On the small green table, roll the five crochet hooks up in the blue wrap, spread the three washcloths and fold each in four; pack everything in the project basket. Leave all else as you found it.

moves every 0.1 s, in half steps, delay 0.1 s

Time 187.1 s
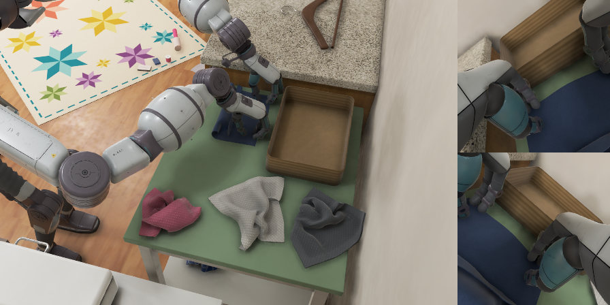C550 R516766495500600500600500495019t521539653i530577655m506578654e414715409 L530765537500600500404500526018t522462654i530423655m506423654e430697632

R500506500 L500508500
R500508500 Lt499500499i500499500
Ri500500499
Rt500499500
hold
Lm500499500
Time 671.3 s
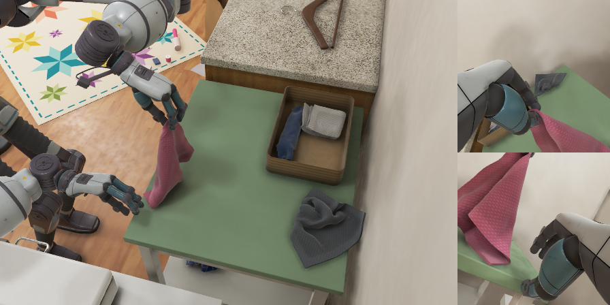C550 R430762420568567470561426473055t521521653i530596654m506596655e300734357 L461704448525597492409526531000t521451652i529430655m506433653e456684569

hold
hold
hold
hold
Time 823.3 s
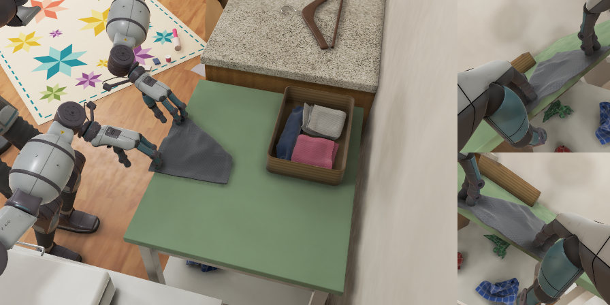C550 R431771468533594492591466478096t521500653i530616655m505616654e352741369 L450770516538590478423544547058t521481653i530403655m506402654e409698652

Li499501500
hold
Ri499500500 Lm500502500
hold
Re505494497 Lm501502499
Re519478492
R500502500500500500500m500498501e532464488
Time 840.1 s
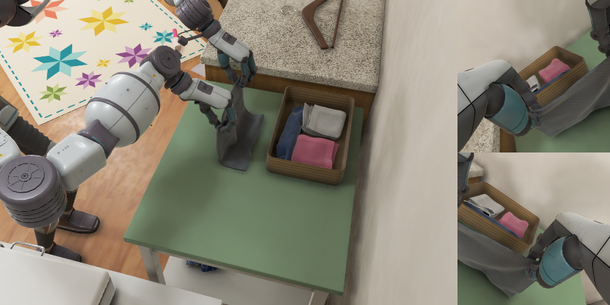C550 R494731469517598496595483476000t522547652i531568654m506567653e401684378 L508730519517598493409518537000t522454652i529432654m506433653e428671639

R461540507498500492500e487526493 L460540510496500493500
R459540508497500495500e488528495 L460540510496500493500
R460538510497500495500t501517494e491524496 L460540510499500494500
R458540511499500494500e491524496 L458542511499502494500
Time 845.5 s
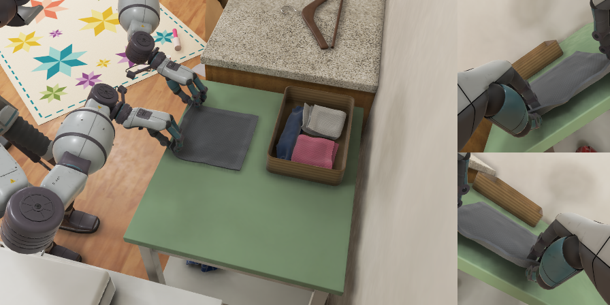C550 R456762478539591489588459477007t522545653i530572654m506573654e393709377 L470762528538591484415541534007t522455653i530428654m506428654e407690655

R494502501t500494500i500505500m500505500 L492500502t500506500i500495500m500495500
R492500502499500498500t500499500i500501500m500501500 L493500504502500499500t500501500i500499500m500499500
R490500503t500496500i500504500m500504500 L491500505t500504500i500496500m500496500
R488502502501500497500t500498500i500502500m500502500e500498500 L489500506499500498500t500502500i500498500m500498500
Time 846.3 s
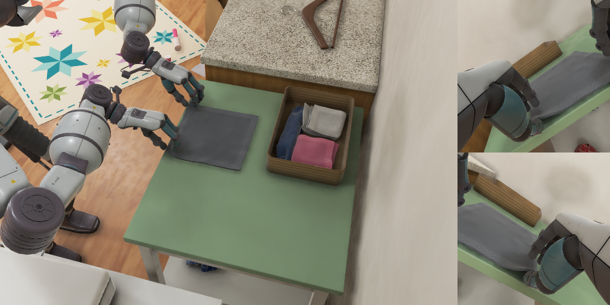C550 R452762479541590489587457477025t521536653i530581654m506581654e393710378 L466762529539591484416542534025t521465653i530419654m506419654e405691657

R491502500t500495500i500505500m500505500 L493502504499500498500t500505500i500495500m500495500
R491502500t500498500i500501500m500501500 L490502503t500502500i500499500m500498500
R492502502t500496500i500504500m500504500 L490502503t500504500i500496500m500496500
R493502504499498498500t500498500i500501500m500501500 L493500504500498500500t500502500i500499500m500499500
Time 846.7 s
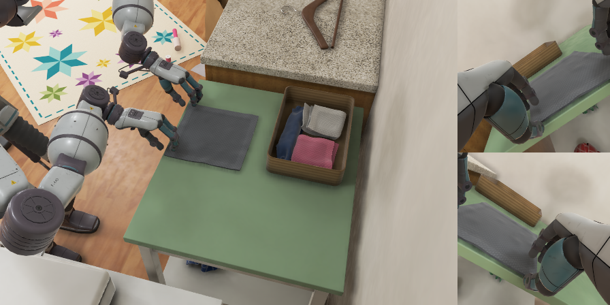C550 R450763479542590489587457478032t521532653i530584654m506584654e392711378 L464762530540590484416543534033t521468653i530416654m506415654e404691658

R493504504t500495500i500505500m500505500 L495502503t501505500i500495500m500495500
R494504501t500493500i500507500m500507500 L495502503499498498500t501507500i500493500m500493500
R496502500t500490500i500510500m500510500 L496502502t500510500i500490500m500490500
Rt500492500i500508500m500508500 Lt500508500i500492500m500492500
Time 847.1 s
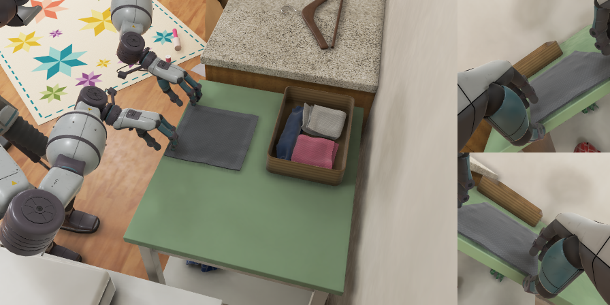C550 R449763480543590489587456479045t521526653i530591654m506591654e392712378 L463763531541590484416544533045t522475653i530409654m506409654e403691658

hold
hold
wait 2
R501502502 L500504500
R501506502 L500508500
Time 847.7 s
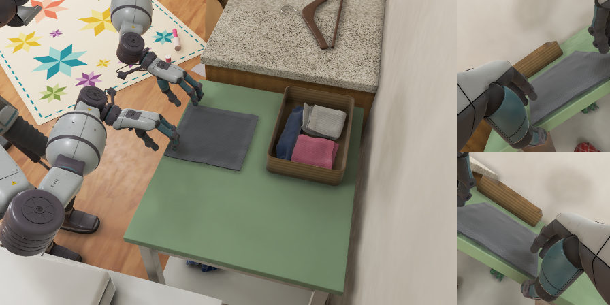C550 R448764480543590489587456479058t521519653i530597654m505597654e392712378 L463763531541590484416544533058t521481653i530403654m506402654e403692658

R499514503 L499514498
R498518505e502504504 L497518499e511502494
R498520505e503504505 L497520499e508504494
R500520504500498500500e500506504 L499518498
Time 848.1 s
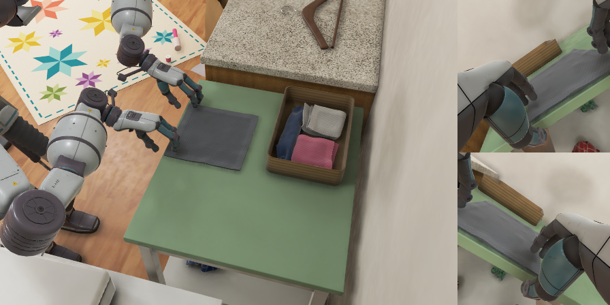C550 R448766481543590489587456479058t521519653i530597654m505597654e392713379 L463766531541590484416544533058t521481653i530403654m506402654e404692657

R500518504 L498516496
R499510503 L499510498
hold
R500500500
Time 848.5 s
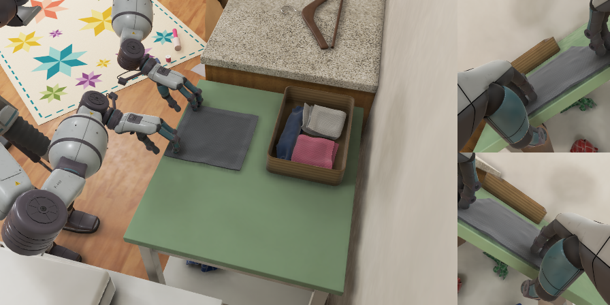C550 R448769481543590490587456480058t521519653i530597654m505597654e392715379 L462769530541590484416544533058t521481653i530403654m506402654e404694657

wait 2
Rm500499500 Li500501500m500501500
R500502500503502501500 L502502499
hold
R502504499
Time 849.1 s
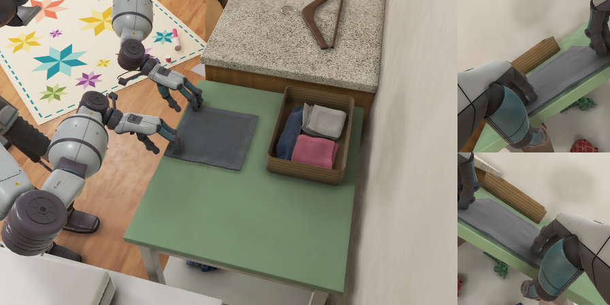C550 R448770482543590490587456479058t521519653i530597654m506597654e392715379 L463769530541590484416544533057t521481653i530403654m506403654e404694657

L500504500
R500502500
R498502501 L498504501501500502500
R496502500 L496504500
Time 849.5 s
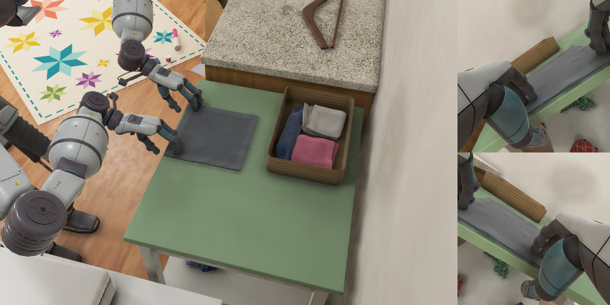C550 R448770482543590490587456479058t521519653i530597654m506597654e391715379 L463769530541590484416544533057t521481653i530403654m506403654e405694656

R492502502i500499500 L492504502
R486502503 L486502503
R480502506m501500500 L480502504
R476502506 L476504506
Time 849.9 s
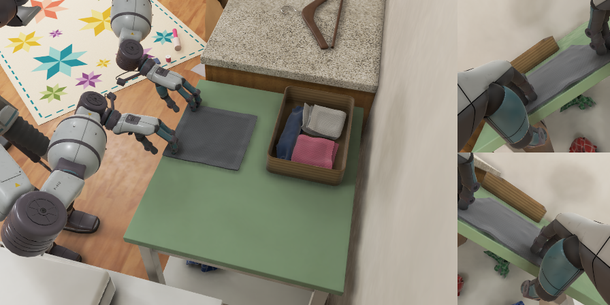C550 R446770482543590490587456479058t521519653i530597654m506597654e391716379 L461769531541590484416544533058t521481653i530403654m506402655e404694657

R476502506 L476504506m500502500
R480502504m500499500 L478502505
R484502504m500498500 L481502503m500503500
R490502503 L488504502i499501501
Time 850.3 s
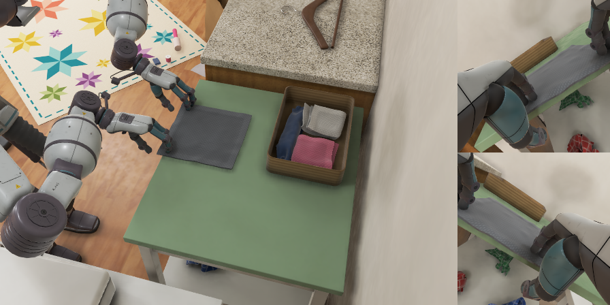C550 R441770483543590490587456479058t521519653i530597654m506598654e390719380 L456770532541590484416544533058t521481653i530403654m506402655e402694658

R495502503 L494504501
Rm499498500
L498504501m501503499
Rm499497500
Ri500500501m500497500 Li500502499m501504499
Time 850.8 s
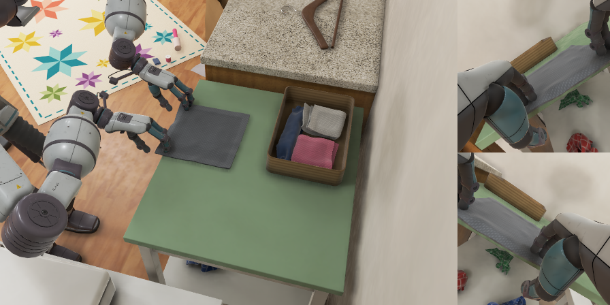C550 R440770483543590490587456479058t521519653i530597654m506598655e390719381 L455770532541590484416544533058t521481653i529402655m506403654e401695659

Li501502499m500503500
Li501502499
hold
R500504500
R500504500498500501500i500500499 L496504502
R498504501 L495504503m499502500
Rm500498499 L495504503
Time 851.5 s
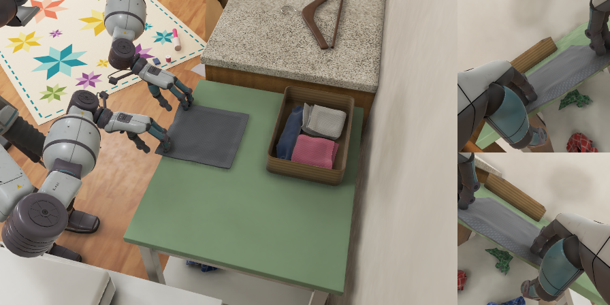C550 R440770483543590490587456479058t521519653i530597655m506597655e390719381 L454770532541590484416544533057t521481653i530404654m506403654e401695659

L496504502498500501500i499500500
R500502500499500498500 L498502501497500499500
R500500500499500494500 L501498502497500495500
R502502499498500488500 L504502500496500488500
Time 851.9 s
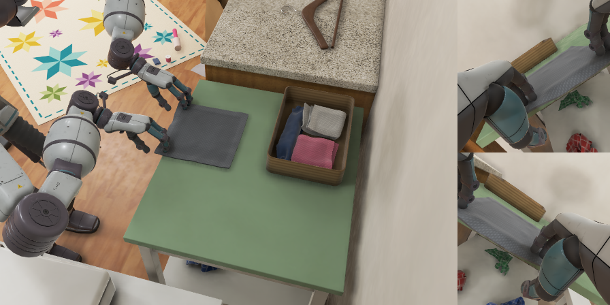C550 R440770484544589489587454480058t521519653i530597654m506597654e390720381 L454769532542589483417545533057t521481653i529403654m505403655e400695659

R502506499496500484500t501501500i500499500 L506508499494500485500i501500500
R502510499496500480500e503510510 L506512499492500481500t500499500m500499500
R504512500495500478500t500502500i500499500e503512510 L506514499490500478500t500498500i500501500m500502500
R506510499494500476500t500501500m500501500e489528508 L505512497490500476500t500499500m501500500
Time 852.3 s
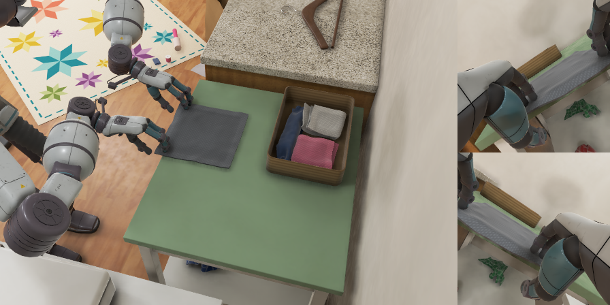C550 R441771483555582487580443481056t521520653i530596654m506595654e390722382 L455771532552583480423556530056t521481653i530403654m505405654e399698659

R506508499495500473500t500505500i500497500m500499500e474542507 L505510497490498476500t500495500i500503500m501502500
R505506497495500478500t500501500i500499500m500499501e472540503 L505508497491500480500t500499500i500501500m500501500
R505502497496500484500t500504500i500496500m500496501e479530502 L505504497493500483500t500496500i500504500m500505500
R506498499497500490500t500504500i500496500m500496500e481520499 L505500497t500496500i500504500
